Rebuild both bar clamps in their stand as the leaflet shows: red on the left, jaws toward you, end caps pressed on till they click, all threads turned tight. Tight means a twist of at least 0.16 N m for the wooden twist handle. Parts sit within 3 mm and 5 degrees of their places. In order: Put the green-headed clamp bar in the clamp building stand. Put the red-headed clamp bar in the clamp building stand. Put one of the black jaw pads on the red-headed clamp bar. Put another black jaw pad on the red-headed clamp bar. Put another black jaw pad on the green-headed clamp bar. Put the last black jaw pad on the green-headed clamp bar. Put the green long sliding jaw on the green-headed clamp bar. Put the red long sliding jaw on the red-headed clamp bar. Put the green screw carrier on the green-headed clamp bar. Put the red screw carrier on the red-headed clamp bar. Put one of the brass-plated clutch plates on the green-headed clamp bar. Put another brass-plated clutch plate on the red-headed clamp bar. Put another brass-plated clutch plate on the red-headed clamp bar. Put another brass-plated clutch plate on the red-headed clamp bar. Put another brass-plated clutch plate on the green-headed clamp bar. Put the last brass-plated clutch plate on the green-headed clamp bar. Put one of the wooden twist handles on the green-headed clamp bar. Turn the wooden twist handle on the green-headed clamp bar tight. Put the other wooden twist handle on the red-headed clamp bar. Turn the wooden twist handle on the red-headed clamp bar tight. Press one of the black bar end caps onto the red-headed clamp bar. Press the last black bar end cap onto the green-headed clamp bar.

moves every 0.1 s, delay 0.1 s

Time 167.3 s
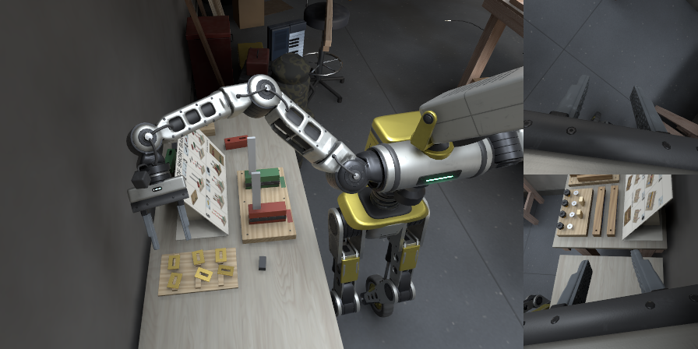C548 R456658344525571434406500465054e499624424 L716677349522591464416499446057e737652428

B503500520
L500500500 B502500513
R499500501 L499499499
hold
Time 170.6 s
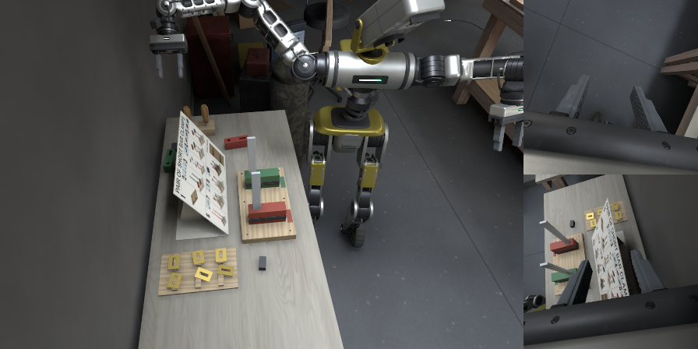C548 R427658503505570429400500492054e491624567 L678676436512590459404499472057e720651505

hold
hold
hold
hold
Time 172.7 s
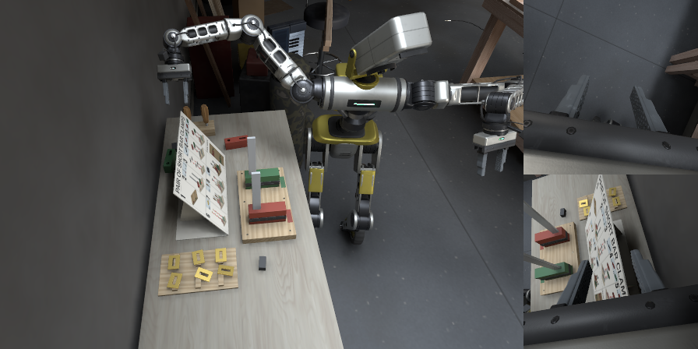C548 R427685502505571429400500492054e491650568 L678704435512591459404499472057e721678505

R500519500e500520499 L500518500e500520500
R500515500e501519498 L500516500e499519499
R500509500e501513498 L500510500e499512499
hold
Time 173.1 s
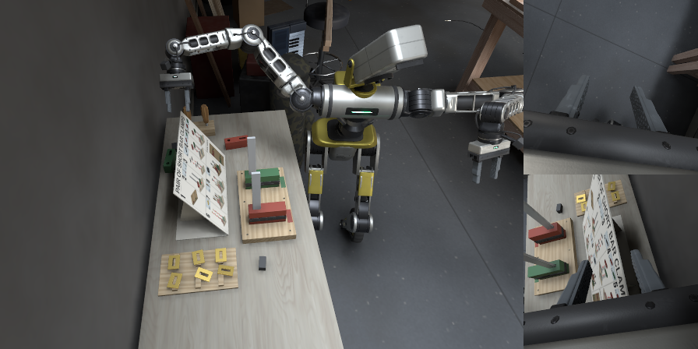C548 R427693502505571429400500492054e491659568 L678712435512591459404500471057e720686505

L500500500
hold
hold
hold
R494503506501500500500
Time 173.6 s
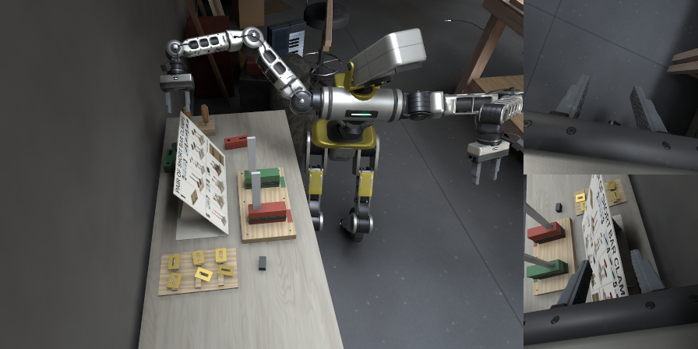C548 R427694502505571429400500492054e491660567 L678713435512591459404499472057e720687505

R486507513503500500500
R477512520505501500500
R471515525506501500500
R468516528507501501500
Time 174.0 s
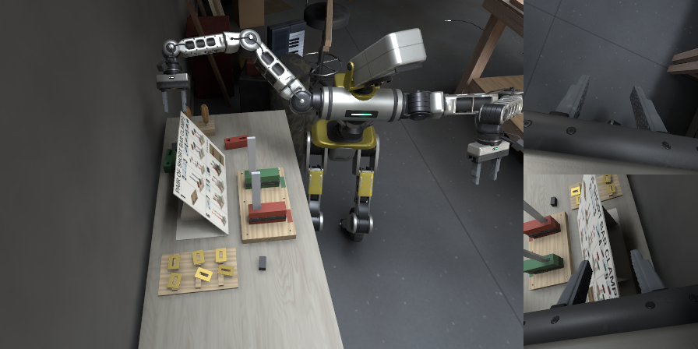C548 R421697508505573432400500493054e487662565 L678713435512591459404499472057e720687505

R468517529507501501500
R471520526506502501500
R474525522506502500500
R482531515504501500500
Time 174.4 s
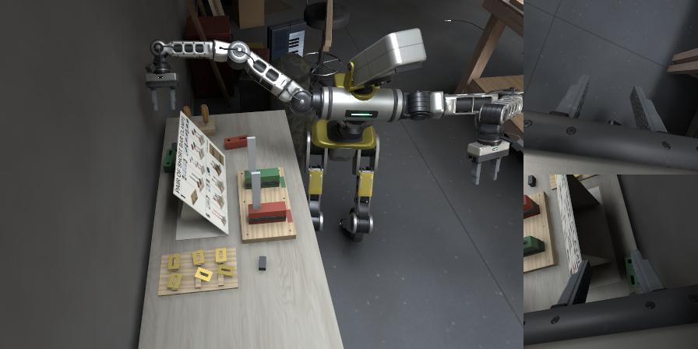C548 R408704520503579439400500495054e478671557 L678713435512591459404499472057e720687505

R489535508502501500500
R495536504501501501500
R498536502501501501500
R499536501501501500500
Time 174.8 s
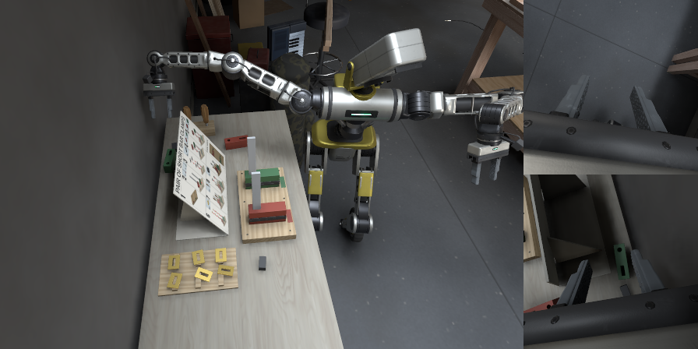C548 R403718524502582442400500496054e473679556 L678713435512591459404499472057e720687505

R499536501501502500500
R499535499
R499532499500501500500
R498530497500501500500
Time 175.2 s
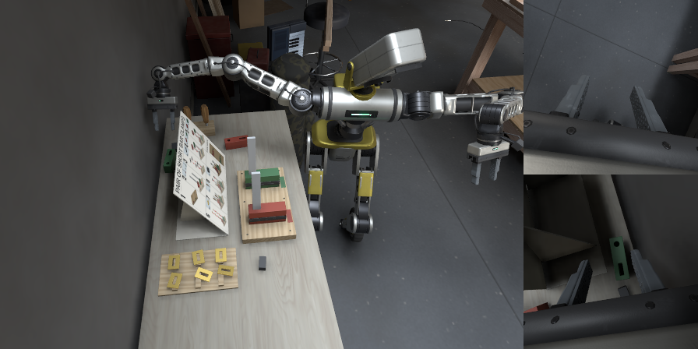C548 R402734524501582443400500498054e473683560 L678713435512591459404499472057e720687505

R498528496
R499525494
R499524494500501500500
R498524494
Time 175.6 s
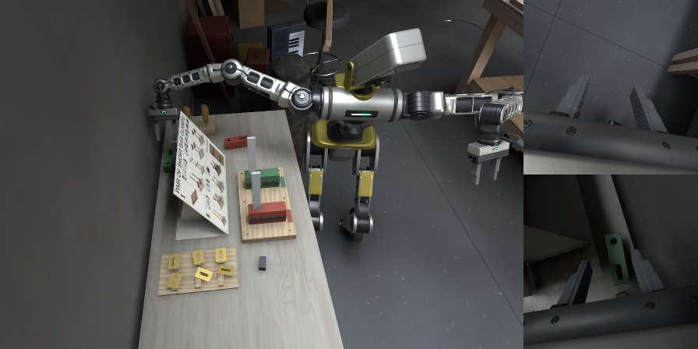C548 R402746523501582443400500499054e472688560 L678713435512591459404499472057e720687505

R498523493500501500500
R498520494
R499517495
R499509498
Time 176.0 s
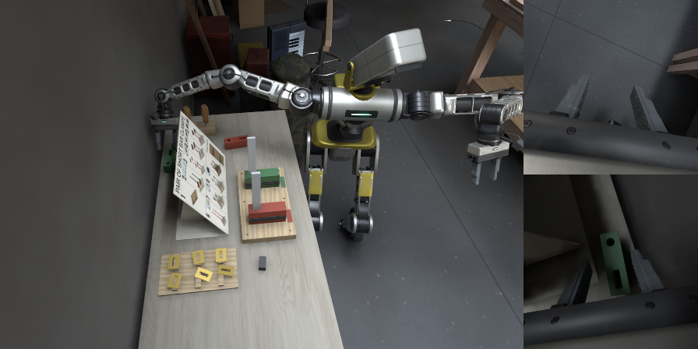C548 R401756520500582442400500500054e470693558 L678713435512591459404499472057e720687505

R500503499
hold
hold
R500509501
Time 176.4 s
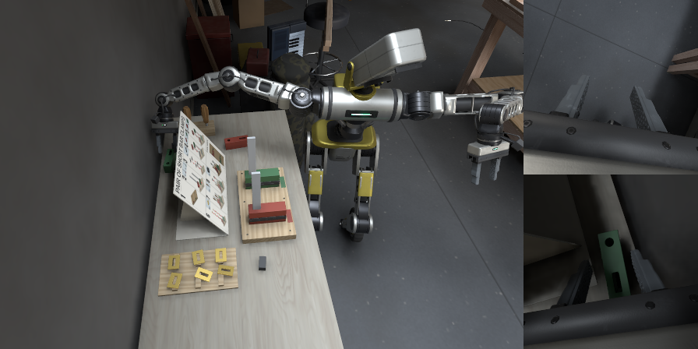C548 R401758519500582442400500501054e470694557 L678713435512591459404499472057e720687505

R500518502501500501500
R500525501
R500527501
R500522500
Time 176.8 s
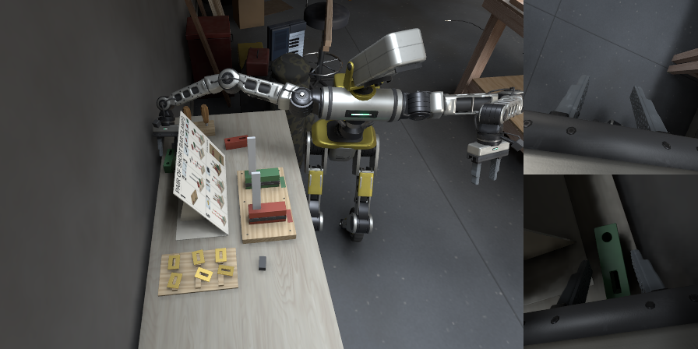C548 R401765520499582443400499501054e469697557 L678713435512591459404499472057e720687505

R500514500
R500506500
hold
hold
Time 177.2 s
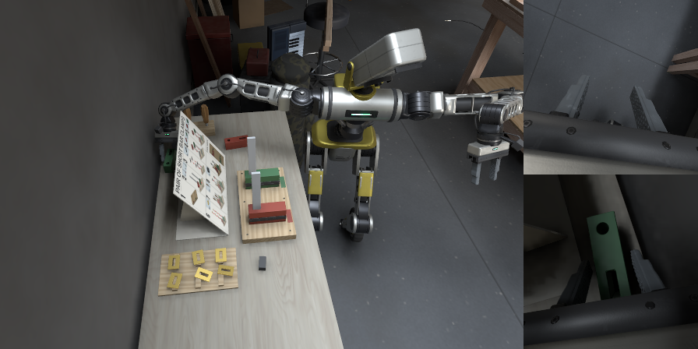C548 R401772520499582443400499501054e469701555 L678713435512591459404499472057e720687505

hold
R500500500500500500460
R500500500500500500460
R500500500500500500460
R500500500500500500490
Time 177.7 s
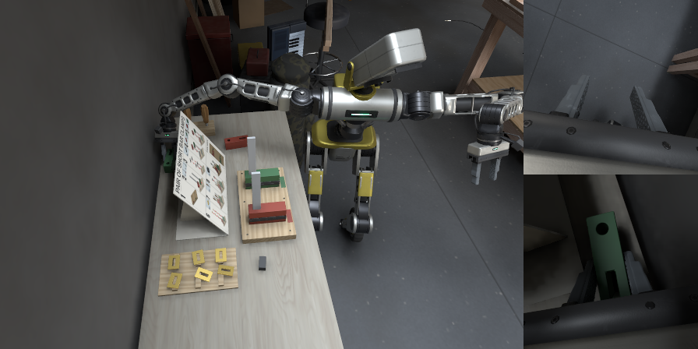C548 R401772520499582443400499501034e469701555 L678713435512591459404499472057e720687505

R500496500500500500490
R500487501500500500490
R501476502
R503467503
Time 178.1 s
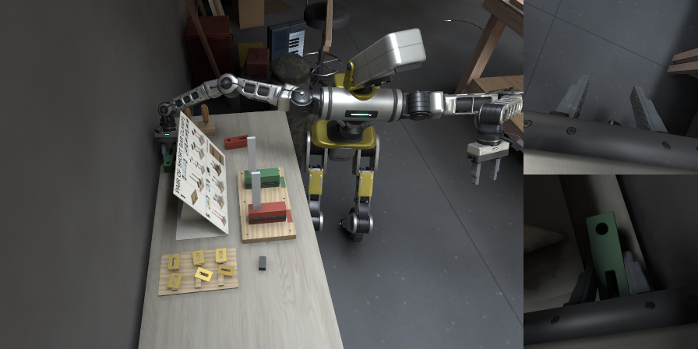C548 R401770520499582443400500500034e469700556 L678713435512591459404500472057e720687505

R503463503499499500500
R502462504
R502462503
R502462503500499500500
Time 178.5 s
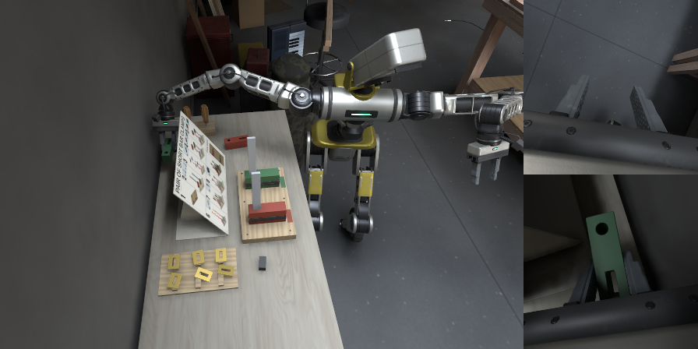C548 R402755521500582443400500500034e471691559 L678713435512591459404500471057e720687505

R502462503
R502463503499499500500
R503463502499499500500
R503463502499499500500
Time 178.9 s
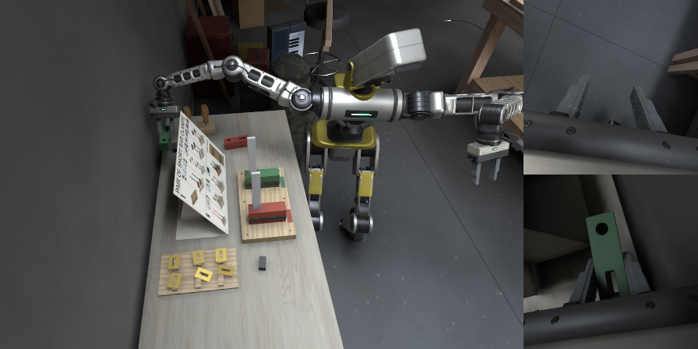C548 R403739522501582443400500498034e474684561 L678713435512591459404500472057e720687505

R503463501499498500500
R503463501499498500500
R505462500499498500500
R506461499499497501500
